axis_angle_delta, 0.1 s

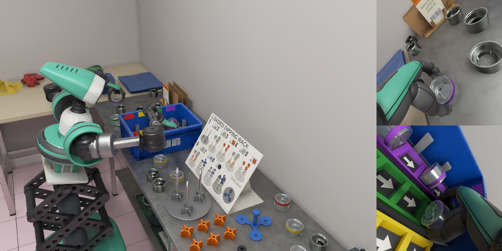R 553 -54 50, 0 -27 -96, 100 -1 1, 63, tips 16 7 125, 24 85 126, 7 85 126, -10 42 56, -22 42 51. L 426 611 40, 0 1 -100, -99 17 0, 67, tips 15 -5 125, 24 -87 125, 6 -88 125, -10 -40 66, -21 -39 60. Base. Camera -84 -1572 1059, 38 79 -49, 90 -43 1

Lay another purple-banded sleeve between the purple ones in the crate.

right position: 0.0 0.0 0.2; gripper: 6.4; thumb: 0.0 -0.1 0.0; index: 0.0 0.2 0.0; middle: 0.0 0.2 0.0; ring: 0.0 0.0 0.1; little: 0.0 0.0 0.0
left position: 0.0 0.0 0.0; gripper: 6.2; thumb: 0.0 -0.4 0.0; index: 0.0 0.1 0.0; middle: 0.0 0.0 -0.1; ring: 0.0 0.0 0.0; little: 0.0 0.0 -0.1
base: 0.0 0.0 0.0
